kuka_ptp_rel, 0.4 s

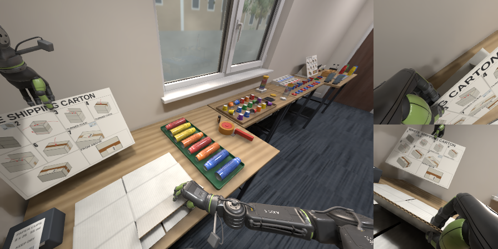R joints 29 49 -79 125 -31 -18 87, 327 18 67, 20 63 -75, 59 54 60, 0, tips 18 35 123, 21 48 124, 7 49 124, -13 48 122, -27 48 109. L joints 104 46 -66 47 64 -107 26, 554 461 388, -30 -17 -94, -81 -48 35, 0, tips 15 -38 123, 21 -50 125, 4 -50 125, -13 -47 122, -27 -48 109. Torso joints 416. Base. Head -5 38. Camera 109 -7 618, 79 -6 -61, -8 -100 0

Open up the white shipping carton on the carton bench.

R: PTP_REL {A1 -0.29, A2 0.13, A3 0.24, A4 0.00, A5 -0.25, A6 0.22, A7 0.13}
R: SET_middle({middle_x 0.2, middle_y 2.5, middle_z 1.4})
L: PTP_REL {A1 -10.02, A2 6.38, A3 -1.11, A4 9.15, A5 3.48, A6 7.98, A7 4.33}
